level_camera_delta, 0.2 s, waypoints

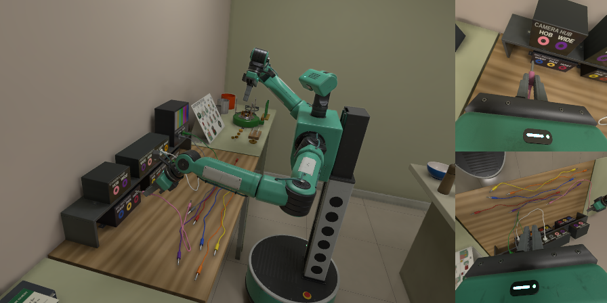R 115 332 1359, -23 93 -29, -24 -35 -91, 5. L -243 584 877, -70 70 11, 15 0 99, 12. Base. Camera 785, 3 42 91, 100 -8 0

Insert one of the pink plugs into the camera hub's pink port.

R499500501501499499502 L458521521500502500488 B501500499
